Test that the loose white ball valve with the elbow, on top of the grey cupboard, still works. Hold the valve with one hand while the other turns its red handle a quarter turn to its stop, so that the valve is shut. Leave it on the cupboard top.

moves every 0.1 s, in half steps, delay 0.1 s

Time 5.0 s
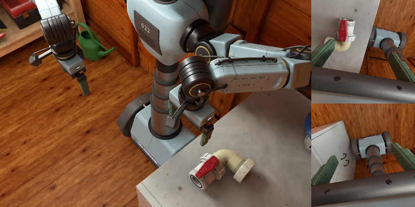C557 R440696399500600500435500576110e414655469 L523687353500600500436500577110e594648371

hold
R500496500 L500496500
R500486500e500484500 L500484500e500484500
R500470500e500468500 L500470500e500468500
R500456500e500458500 L500458500e500458500
R500448500e503454499 L500448500e499454502
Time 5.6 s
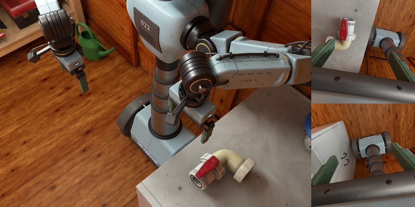C557 R440691399500600500435500576110e414651469 L523682353500600500436500577110e594644372

R500450500e503454499 L500448500e499454502
R500456500e500458500 L500458500e499456502
R500460500e500460500 L500462500e500458500
R500460500e500460500 L500458500e500458500
R500460500e500460500 L500460500e500460500
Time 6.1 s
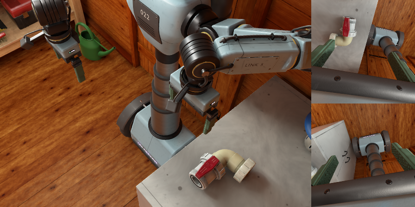C557 R440678399500600500435500576110e414639469 L523670353500600500436500577110e594632372

R500460500e500460500 L500462500e500462500
R500462500e500460500 L500462500e501462498
R500462500e500460500 L500460500e501460498
R500466500e497462501 L500466500e501462498
R500478500e497470501 L500478500e502472496
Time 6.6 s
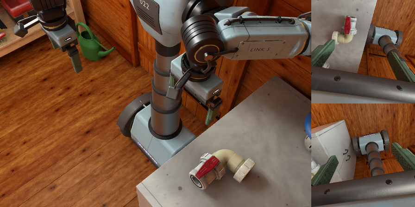C557 R440668399500600500435500576110e414628469 L523659353500600500436500577110e594621372

hold
hold
hold
hold
hold
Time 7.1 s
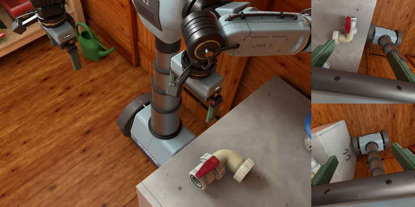C557 R440666399500600500435500576110e414625469 L523657353500600500436500577110e594618372

L504506500500496500461
L511514501501490503500
L521528502500480504500
L532540503501472507500e540544510
L537548503501468507500e548536525
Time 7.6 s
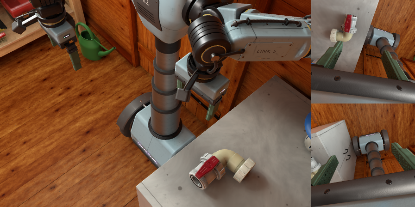C557 R440666399500600500435500576110e414625469 L527662353497600500428498569073e598622371

L540552505501466507500e549530535
L540554505503464508500e549518548
L542554506503462508500e547510556
L543554504501462507500e543502561
L541554503501464507500
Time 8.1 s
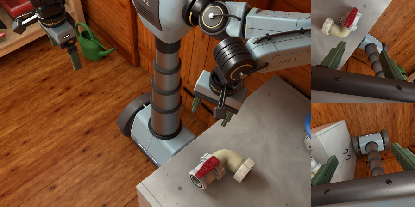C557 R440666399500600500435500576110e414625469 L537676354489599499410491542071e611629382

L540554505501464507500
L540552505500462509500
L543552504500462509500
L543552504503464508500
L541554503503464508500
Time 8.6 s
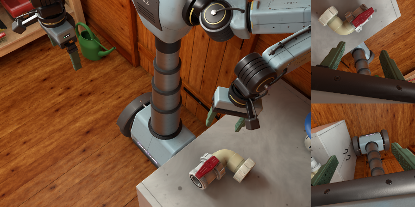C557 R440666399500600500435500576110e414624469 L548690355482598495402483509071e619627399

L541554503501464507500
L541554503501464507500
L543554504501464507500
L544554503501462507500
L542552502501462507500e510506532
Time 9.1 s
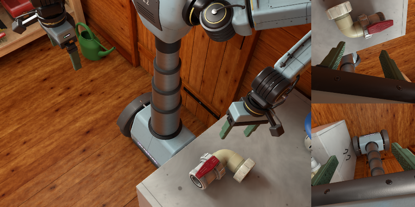C557 R440666399500600500435500576110e414624469 L559705356477597489406475476071e622626410

L541552503500464509500
L543554504500464509500e501494521
L544554503501464507500
L542554502502464505500
L538554502501466507500
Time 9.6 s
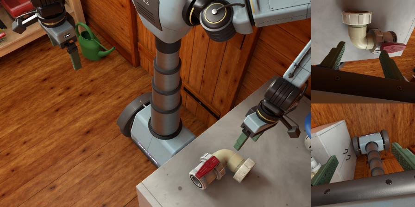C557 R440666399500600500435500576110e414624469 L570720357474595482422469446071e623627416

L530556500501470507500
L515546497501482503500
L503534495
L497518496500498500500
hold
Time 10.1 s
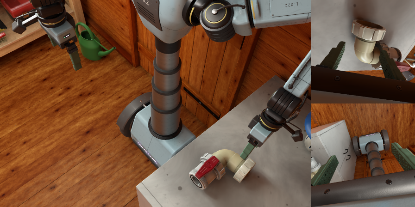C557 R440666399500600500435500576110e414624469 L575732356474594478435466432071e624630413

hold
hold
L495508497
L489520494
L481536490e505534469
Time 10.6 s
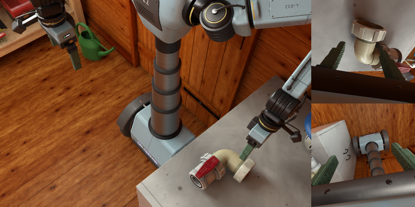C557 R440666399500600500435500576110e414624469 L574733356474594478435466432071e624631412

L475548487e505548460
L477550488501500498500
L485546490
L489542492
L489540490
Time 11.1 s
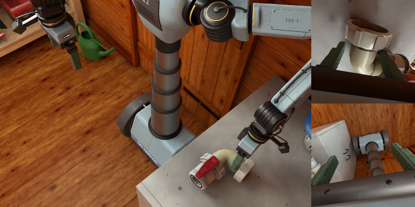C557 R440666399500600500435500576110e414624469 L569745353475594478435467432071e624642402

L490534493
L494526495
L496512498
L498504499
L500500500
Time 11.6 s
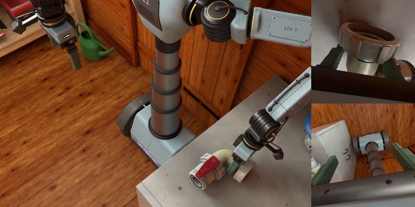C557 R440666399500600500435500576110e414624469 L567752351475594478435467432071e623648396

L500500500500500500460
L500500500500500500460
L500500500500500500460
L502500501500500500490
L502500501500500500490
L500500500500500500490
L500500500
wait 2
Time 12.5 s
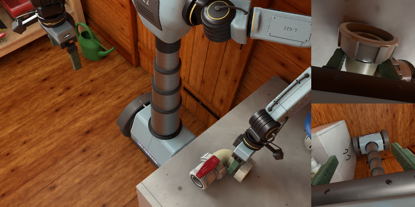C557 R440666399500600500435500576110e414624469 L567752351475594478435467432059e623648396

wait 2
R501506498497498501496 L500488500
R503512495495494502500 L498474499
R506524489490488502500 L485450494497502501500
R507536486485484503500 L472432490494506499500e503480520
R508546481481480506500 L446436478487512495500e500500500
R511552479479478505500 L421454470481518492500e491522466
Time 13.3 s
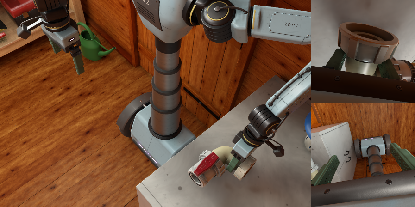C557 R441671397499600492429505571106e412627470 L565743350477595477433467434059e624644399

R513554475478476504500 L405472462480522492500e479538437
R511554474478476504500 L401482460480522492500
R513552475477476506500 L399484465478522491500
R514550478477476506500 L398482471476524490500
R514552478478476507500 L397482480476526490500
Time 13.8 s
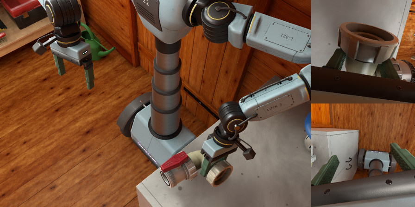C557 R444685390498596472415513552106e408635471 L541736341482592464418466453059e616653381

R515552476479478505500 L400484488479526489500
R515554476478476504500 L402484498479524489500
R514552478477476506500 L404482506476524490500
R513552480477476506500 L404480515476526490500
R516550479478476504500 L408482520479526489500e403522447
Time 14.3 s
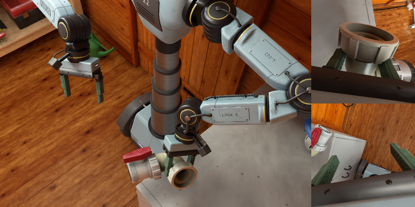C557 R448699384501588452406517528106e404645472 L514732339483584449407470481059e594661358

R516552479478476504500 L408484524479524489500e396520452
R516550479477478506500 L408482524478524491500e389516462
R514546482479480505500 L415484525480522492500
R513538484484482505500 L425484522481520492500
R508526489489488503500 L448488518487516495500
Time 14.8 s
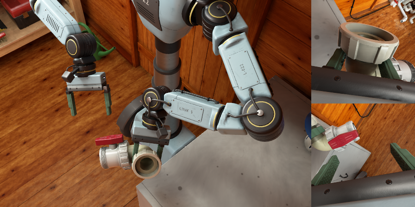C557 R452712378509577436401516504106e403657472 L490728345480575436402480507059e565667346

R505516494493492501500 L468492510494510499500
R504506497 L486494506
hold
hold
hold
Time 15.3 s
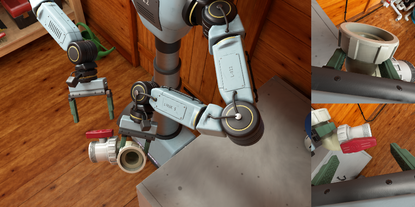C557 R454716376513573433401514497106e403662473 L482727347478571433403484516059e556669345

R503504495499500502500
R509510487
R514520478
R518526471497500501500
R514530469
R509528473
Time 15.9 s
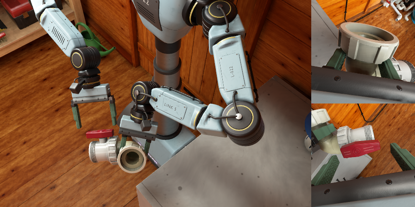C557 R456720371512572432401513497106e406665468 L482727347478571433403484516059e556669345

R504522479
R503516486
R502508492
hold
hold
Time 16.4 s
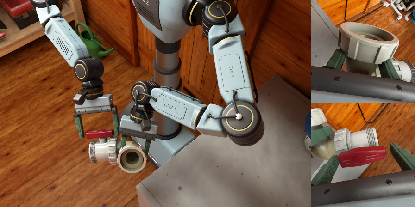C557 R458725366512572432401513497106e410668464 L482727347478571433403484516059e556669345

R499500502500500500460
R499500502500500500460
R500500500500500500460
R500498500500500500460
R497500501502502501490
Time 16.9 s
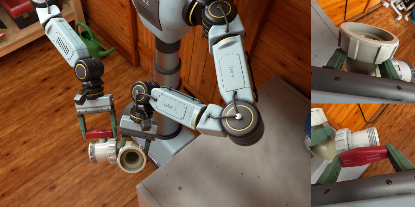C557 R458725366512572432401513496087e410668464 L482727347478571433403484516059e556669345

R497500501499502502490
R497500501499502502490
hold
hold
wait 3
R498500499500492509500
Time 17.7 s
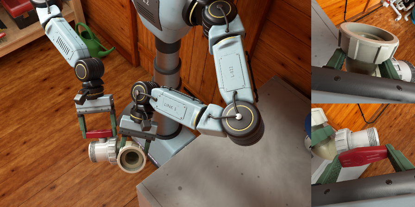C557 R458725366512572431401513496087e410668464 L482727347477571433403484516059e556669345

R498498499497482519500
R500498500496466534500
R502498501495454545500
R503498499496450547500
R502498501496450547500
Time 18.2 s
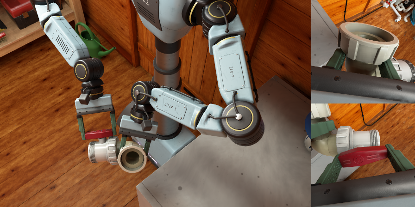C557 R458725366512571431403495478087e410663463 L482727347477571433403482514059e556669345

R502498501495450549500
R502498501493450548500
R504498500493450548500
R504498500496450547500e529436479
R504498502496450547500e542424472 L500498500
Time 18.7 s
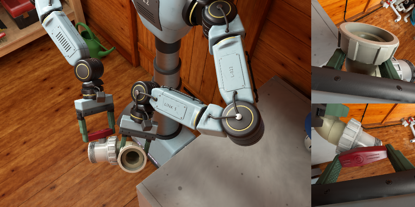C557 R458724365512571431428458445087e413653459 L482727347477571433403482514059e556669345

R505496503494450546500e549424471
R505496503494450546500
R505498503496452547500
R505498503496454543500
R505500503495458540500
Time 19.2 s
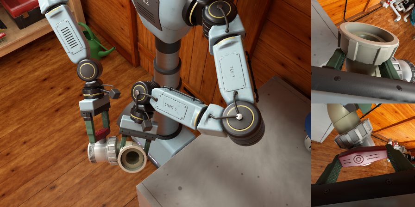C557 R459724364512571431476435428087e423639454 L482727347477571433403482514059e556669345

R505500503497466532500
R504500505498474526500
R504500505501480519500
hold
hold
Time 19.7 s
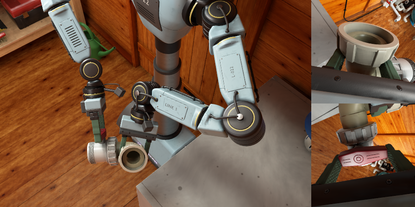C557 R459723364511570430506429430088e425636453 L482727347477572434403480512059e556669345

R507504508504488509500
hold
hold
R503502504503494504518
R502500501502500501500 L500496496
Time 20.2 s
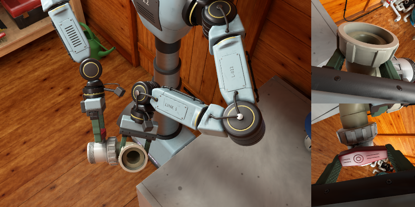C557 R459723364511570429506429430087e425636453 L482727348477572434403480513059e556669345

R500496504499500502500 L500504491
R502490510499500502500 L504514484
R499484520498502499500 L520526474504496505500
R500478525496504498500 L538534470510492507500
R501482521 L563526483517486511500
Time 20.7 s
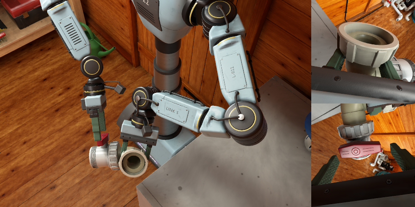C557 R459721366510569428504428431105e422636455 L484731343478572434402484515059e559669346

R500486513 L585514502523480512500
R501492507 L593506512527478514500
R501498503500502500500 L594506515527478514500
L592504514526478516500
L592504514526478516500
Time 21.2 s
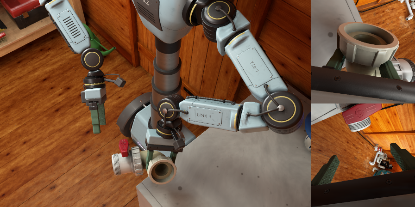C557 R459718369509568427503427432105e420634458 L505736343481582446404474495059e583665353

L592504514525478513500
L591504516525478513500e591466572
L591504516527478514500e586468586
L591502516526478516500
L592502514526478516500
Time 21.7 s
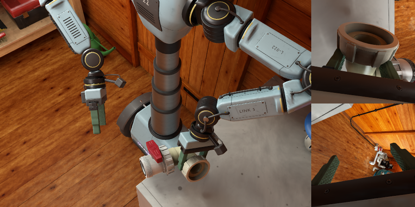C557 R459718369509568427502427432105e420634457 L530738346480591463411468469059e609656371

L592502514527480514500
L587502514525480513500
L587502514525478513500e526462568
L584502512523478512500
L571498510519482512500
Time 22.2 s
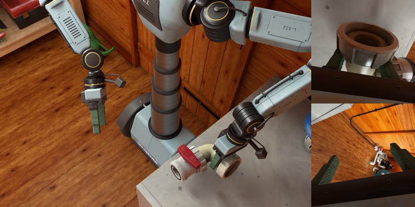C557 R459718369509568427502427432105e420634457 L554739350475595482423469444059e621645392

L550498508513488509500
L529498506510492507500
L513498505
hold
hold
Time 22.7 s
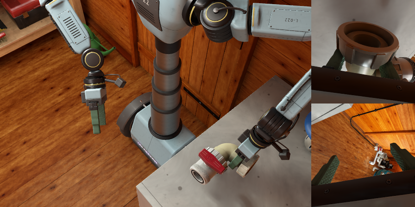C557 R459718369509568427502427432105e420634457 L567740351470595490431471433059e623640399

L497496501
hold
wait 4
L497506501
L497516501500500504500
L499530502502500505500
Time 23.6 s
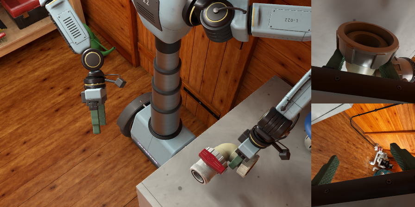C557 R459718369509568427502427432105e420634457 L567740351471595490431472433059e623641399

L500538500503500506500
L500538500
L499530502501502503500
L499520502501502503500
L499512502
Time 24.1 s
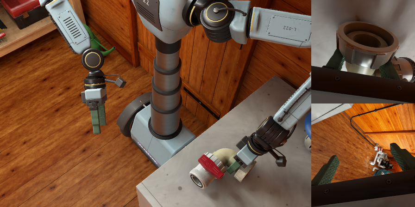C557 R459718369509568427502427432105e420634457 L567750351468595492431472433059e621645393

L497504501
L499500502
hold
hold
L499502502501500498512
hold
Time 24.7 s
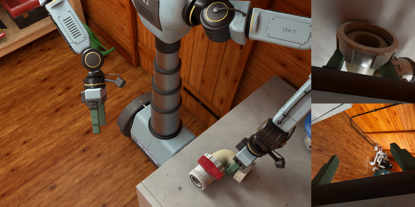C557 R459718369509568427502427432105e420634457 L566752351468594493432471433059e621646391

L500502500
Le503504504
L502496501
L505486503
L510470503
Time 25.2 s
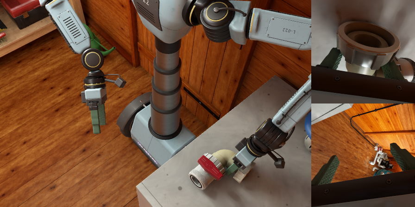C557 R459718369509568427502427432105e420634457 L567752351468595493431472433071e621646392

L514454503
L518442505
L519436508e515476558
L512430515500500500539e511476560
L502426526
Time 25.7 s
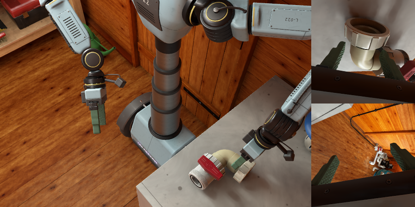C557 R459718369509568427502427432105e420634457 L571739353469595493431472433071e624640402

L494430533
L489436535
L489450530
L492468520
L494484511
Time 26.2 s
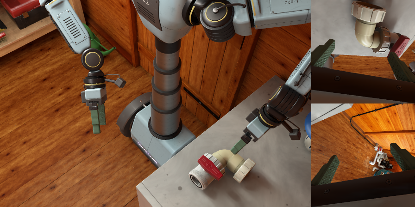C557 R459718370509568427502427432105e420634457 L569722361469595493431472433110e625631417

hold
L500498500
L500500500
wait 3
L501500498
hold
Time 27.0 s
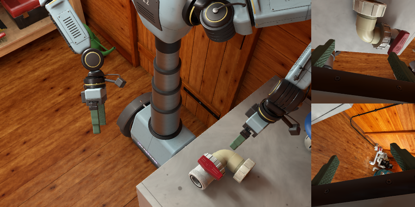C557 R459718369509568427502427432105e420634457 L569720362469595493431472433110e624630419

hold
hold
hold
hold
hold
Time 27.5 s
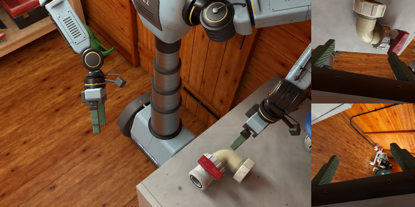C557 R459718369509568427502427432105e420634457 L569720362469595493431472433110e624630419

hold
hold
hold
hold
hold
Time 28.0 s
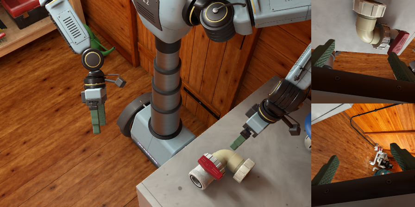C557 R459718369509568427502427432105e420634457 L569720362469595493431472433110e624630419

done
